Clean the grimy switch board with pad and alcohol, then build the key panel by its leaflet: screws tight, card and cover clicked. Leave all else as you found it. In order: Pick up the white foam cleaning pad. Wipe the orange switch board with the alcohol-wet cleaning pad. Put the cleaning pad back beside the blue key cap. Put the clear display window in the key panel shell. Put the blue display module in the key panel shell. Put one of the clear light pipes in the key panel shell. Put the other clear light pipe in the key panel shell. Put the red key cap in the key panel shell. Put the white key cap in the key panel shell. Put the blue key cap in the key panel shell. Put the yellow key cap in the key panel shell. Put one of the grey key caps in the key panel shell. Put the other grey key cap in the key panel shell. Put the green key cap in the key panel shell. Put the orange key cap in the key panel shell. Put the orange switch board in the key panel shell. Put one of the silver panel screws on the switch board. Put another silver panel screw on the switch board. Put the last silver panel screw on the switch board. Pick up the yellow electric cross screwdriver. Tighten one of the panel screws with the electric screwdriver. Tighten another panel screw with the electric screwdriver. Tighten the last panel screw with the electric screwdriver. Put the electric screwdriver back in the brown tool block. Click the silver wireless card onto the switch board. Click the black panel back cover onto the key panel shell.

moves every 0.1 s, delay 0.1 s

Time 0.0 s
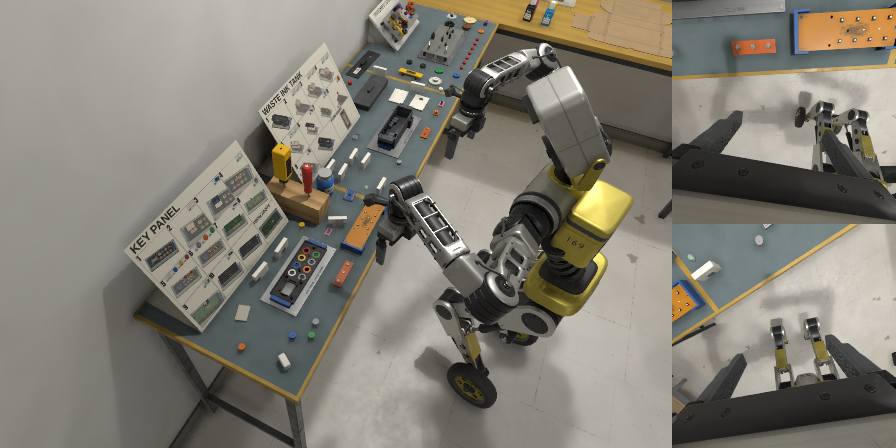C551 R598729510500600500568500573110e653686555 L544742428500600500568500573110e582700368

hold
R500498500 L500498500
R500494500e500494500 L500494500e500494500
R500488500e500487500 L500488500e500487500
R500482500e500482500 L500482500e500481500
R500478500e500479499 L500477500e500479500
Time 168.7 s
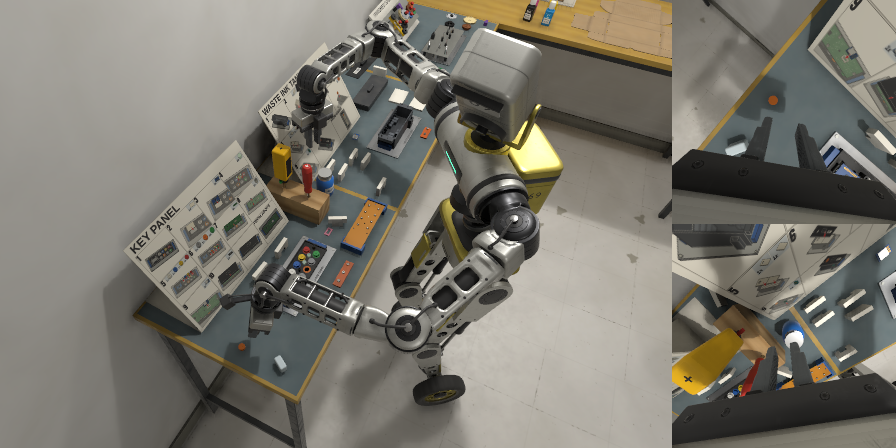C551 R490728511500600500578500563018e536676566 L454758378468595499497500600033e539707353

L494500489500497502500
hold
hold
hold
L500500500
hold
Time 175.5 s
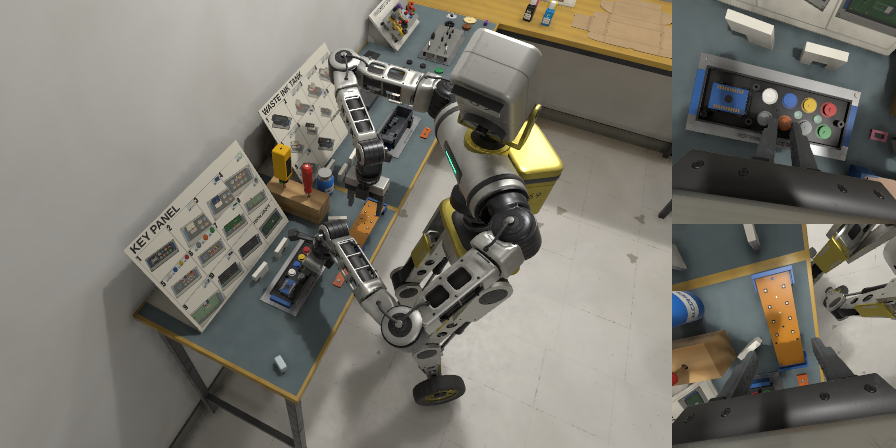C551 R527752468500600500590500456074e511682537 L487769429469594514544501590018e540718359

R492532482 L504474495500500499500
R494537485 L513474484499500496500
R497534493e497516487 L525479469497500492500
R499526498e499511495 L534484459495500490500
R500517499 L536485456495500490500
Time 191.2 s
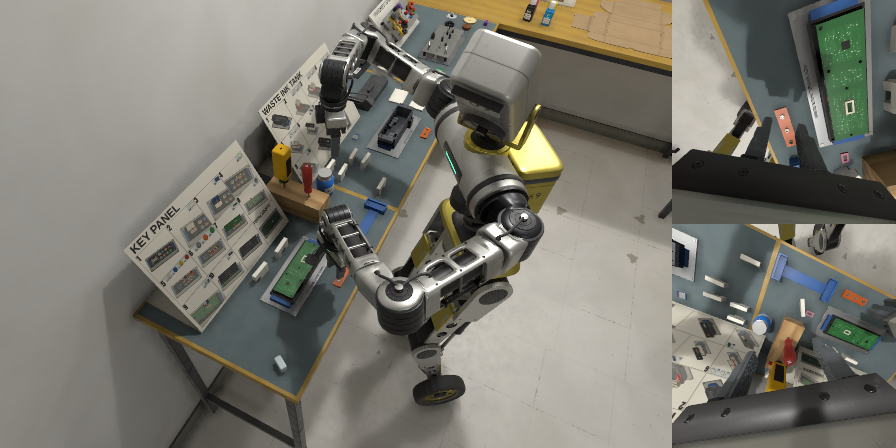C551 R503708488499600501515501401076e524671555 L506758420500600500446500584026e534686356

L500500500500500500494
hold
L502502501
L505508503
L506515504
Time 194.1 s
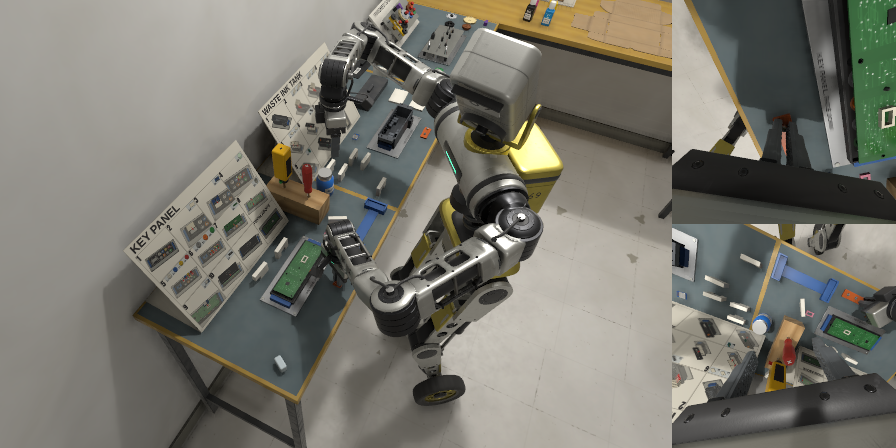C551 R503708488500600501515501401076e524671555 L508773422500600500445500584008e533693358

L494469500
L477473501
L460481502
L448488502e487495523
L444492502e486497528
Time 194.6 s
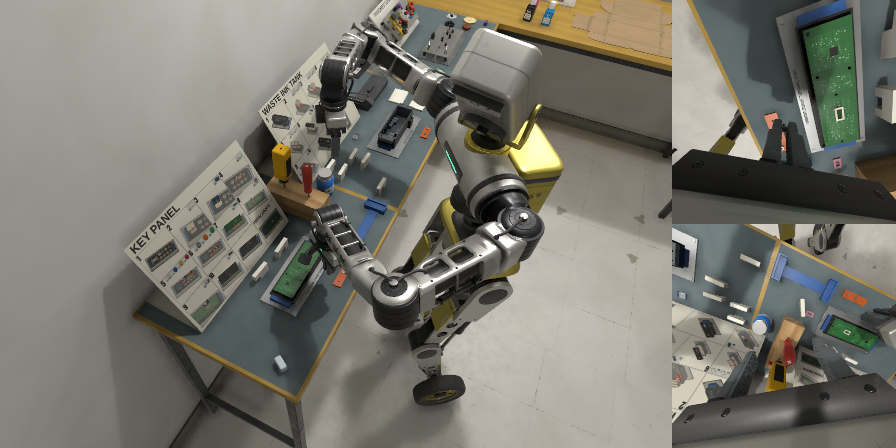C551 R503708488499600501515501401076e524671555 L499759422500600500445500584008e531688360

L449494502
L457495502
L470497501
L482499501
L491500500
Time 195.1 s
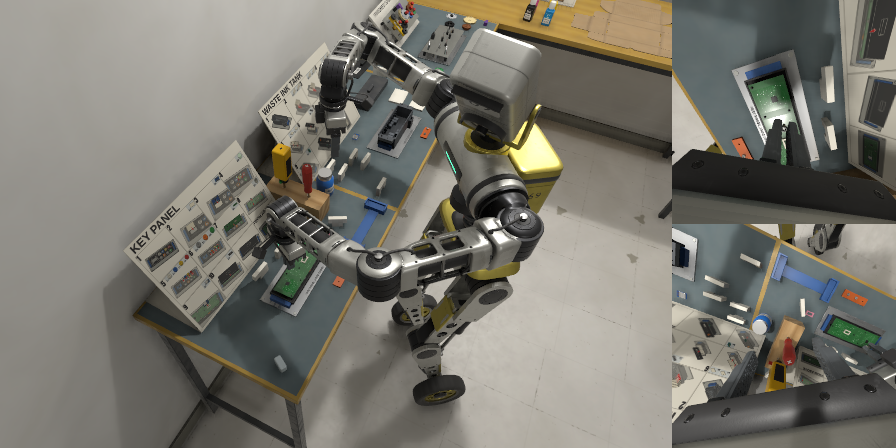C551 R503708488499600501515501401076e524671555 L474756423501600500445500584008e525688374

L497500500
hold
hold
hold
L500505500
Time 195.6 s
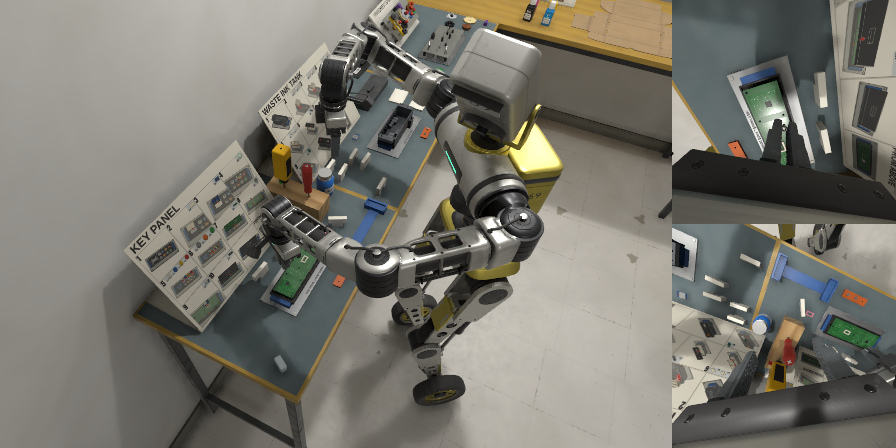C551 R503708488499600501515501401076e524671555 L472756424500600500445500584008e525688376

L501512501
L501519501
L501523501
L501519500
L501512500
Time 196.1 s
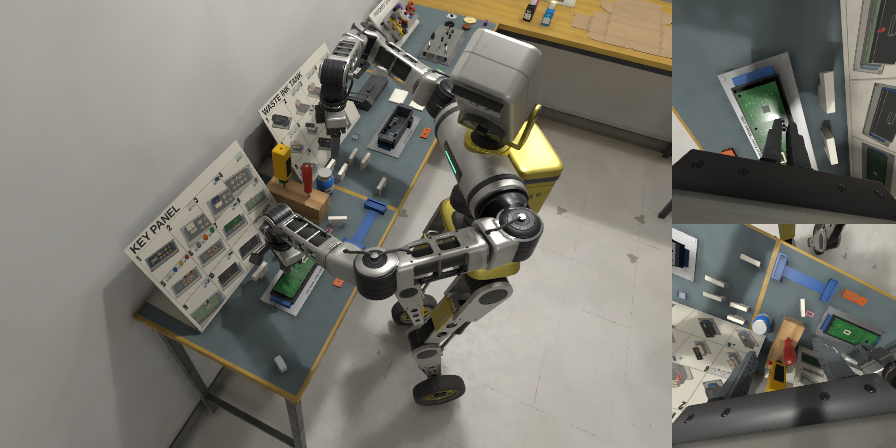C551 R503708488500600501515501401076e524671555 L472765424500600500445500584008e525693377

L500507500
L500505500
hold
hold
hold
L500500501500500500507
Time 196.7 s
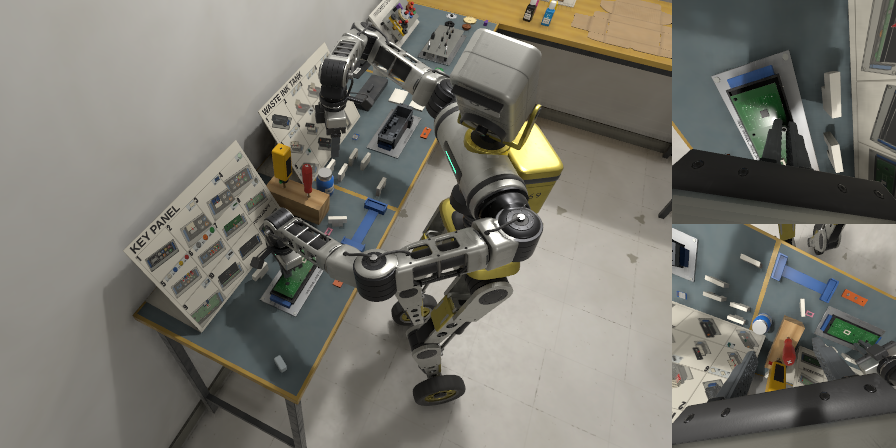C551 R503708488499600501515501401076e524671555 L472767424500600500445500584008e525695377

hold
hold
hold
L500497500e500495499
L500491500e500492498
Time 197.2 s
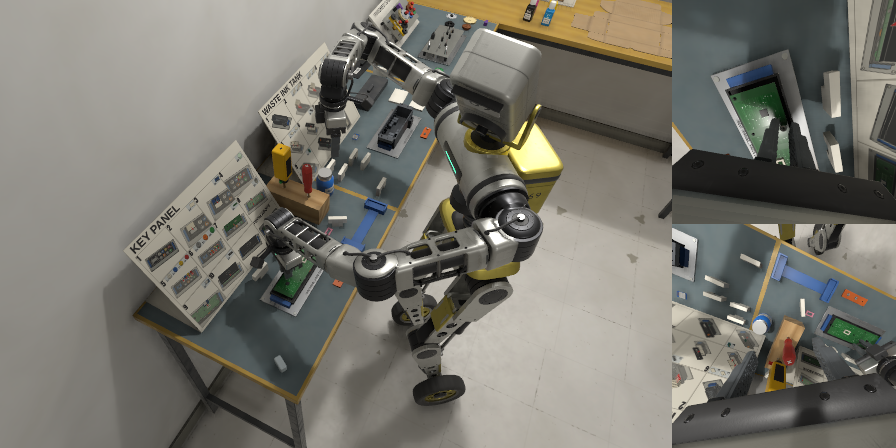C551 R503708488500600501515501401076e524671555 L472767424500600500445500584015e525694378

L502483500500501500500e499489497
L506477500500502500500
L518479502500507500500
L536488505500515500500
L550497506500521499505
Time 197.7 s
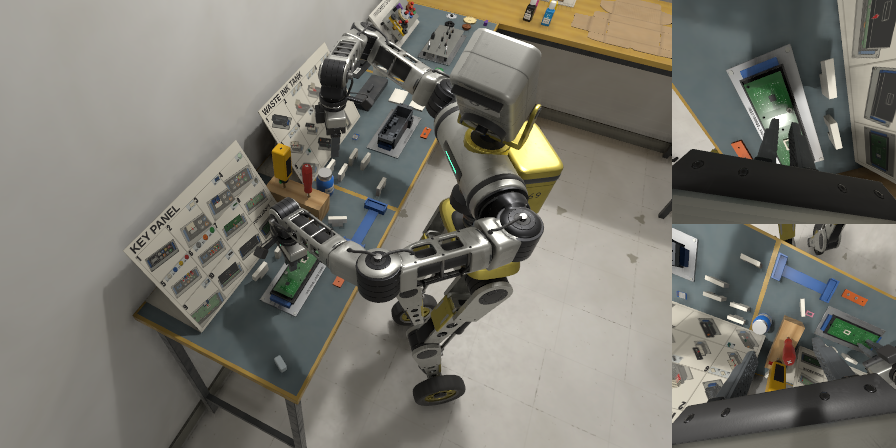C551 R503708488500600501515501401076e524671555 L478758425500600500452500588015e525689374

L554501506500523499500e509495478
L551502506500521500500e507494484
L544501506500518500500
L533501504500514499500
L521501502500509499500
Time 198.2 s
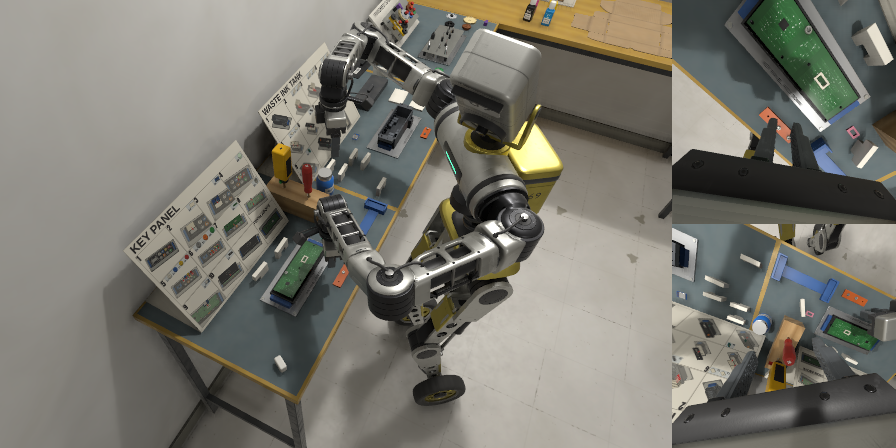C551 R503708488500600500515501401076e524671555 L505758428499600500490500600020e530686362

L511501502500505499500
L504501501
hold
hold
hold
hold
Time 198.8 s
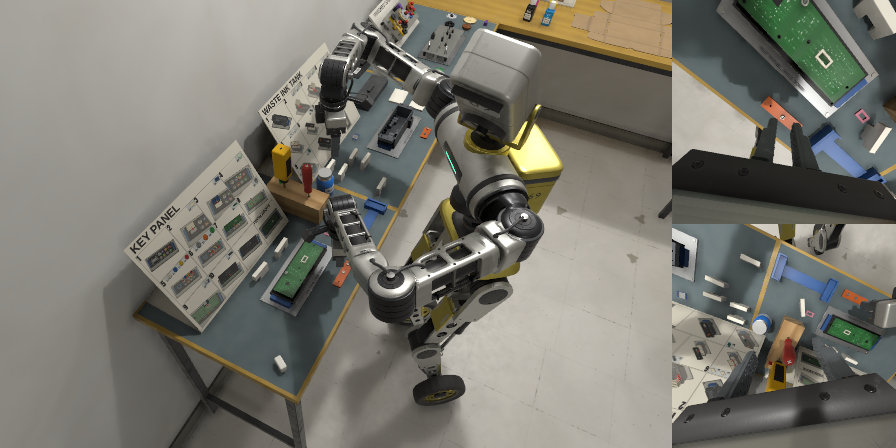C551 R503708488499600501515501401076e524671555 L508758428500600500494500600020e530686362

L504505500
L508511501
L508519500
L506524500
L503525500
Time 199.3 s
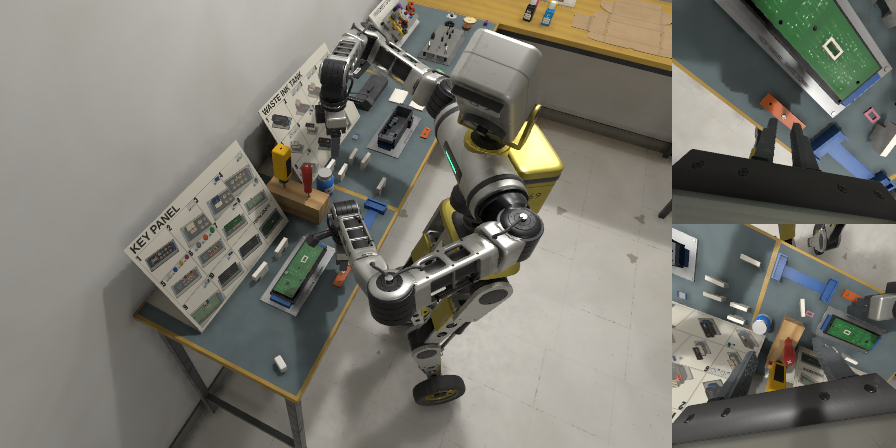C551 R503708488499600501515501401076e524671555 L512766428500600500494500600020e530690362

L501522500
L500516501e499506503
L501511501e499504503
L500505500e499501503
L500502499
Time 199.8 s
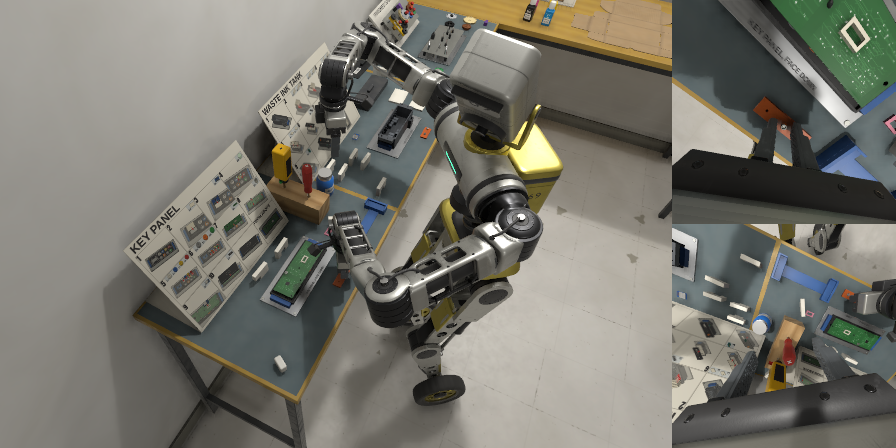C551 R503708488499600501515501401076e524671555 L512774429500600500494500600020e530694363

hold
hold
L500500500500500500496
hold
L500500500500500500496
